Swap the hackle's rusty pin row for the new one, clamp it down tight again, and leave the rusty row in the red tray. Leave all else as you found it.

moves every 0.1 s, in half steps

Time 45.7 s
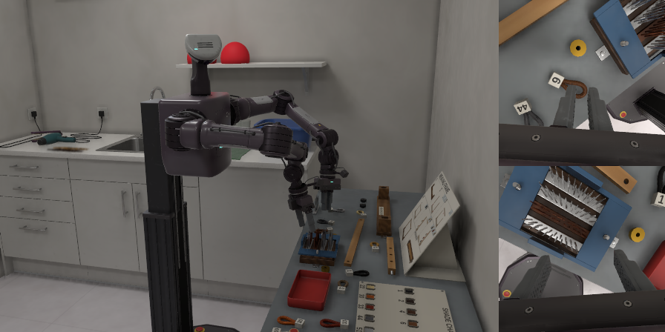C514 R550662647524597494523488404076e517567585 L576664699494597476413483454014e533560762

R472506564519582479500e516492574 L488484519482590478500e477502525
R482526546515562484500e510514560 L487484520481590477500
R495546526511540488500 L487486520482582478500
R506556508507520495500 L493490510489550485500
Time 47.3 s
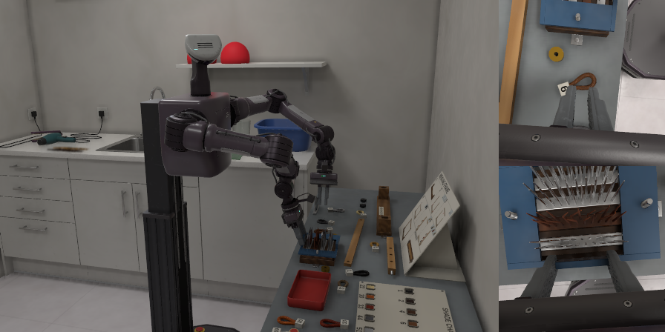C514 R549680658533594491474500404059e518578600 L574660704491594467404500526014e527559768

R499498499500500500490
R499498499500500500490
R499498499500500500490
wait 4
R497490500
R497480500
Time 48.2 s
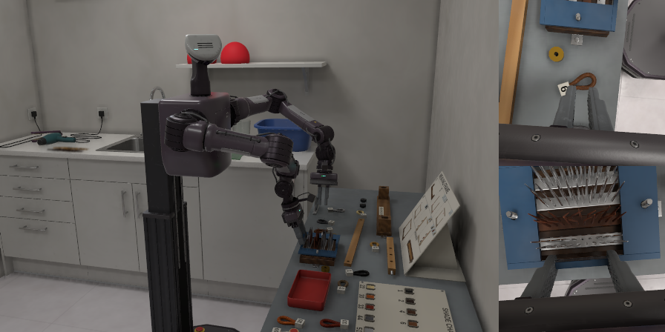C514 R549678658533594491474500404059e518578599 L574660704491594467404500526014e527559768

R499474499
R497470497
R496458499
R497446500
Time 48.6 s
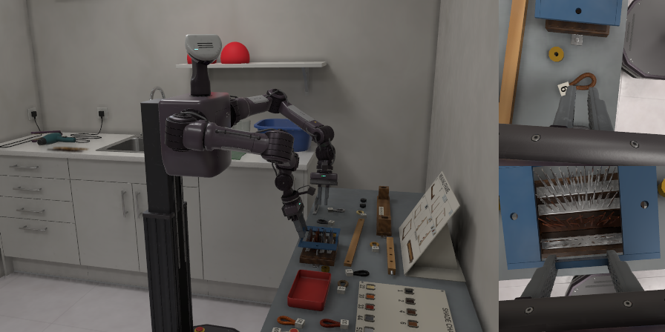C514 R549671658533594491474500404059e519574598 L574660704491594467404500526014e527559768

R499438499e504462496
R497436494e506438500
R490442475e501422490
R481456450e494436465
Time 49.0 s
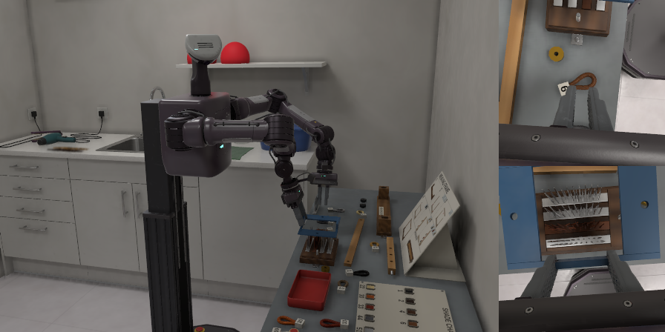C514 R548658654533594491474500404059e519561596 L574660704491594467404500526014e527559768

R471474425e486464433
R466490407e478480415
R464498397
R464498397
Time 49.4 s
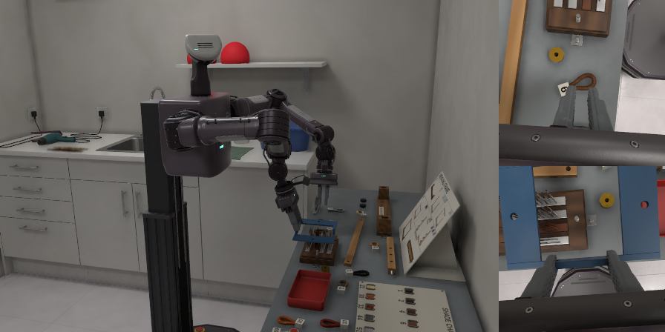C514 R541656634533594492474500403059e515555578 L574660704491594467404500526014e527559768

R463498401
R463498401e442502403
R464498400e431502404
R464498400e420494410 L496498496
